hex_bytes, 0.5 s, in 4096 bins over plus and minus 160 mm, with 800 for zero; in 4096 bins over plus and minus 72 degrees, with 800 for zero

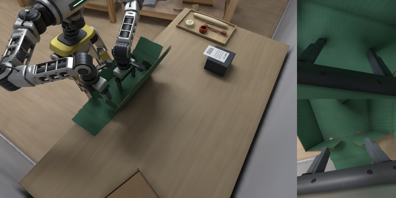R -206 704 483, 8 99 10, 83 -1 -56, 79. L -110 782 607, 0 100 0, -55 0 -83, 97. Base. Camera 1696, 0 84 54, 100 0 0

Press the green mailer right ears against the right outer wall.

7F97F28588058037F77C48008008008008008001F7800800800
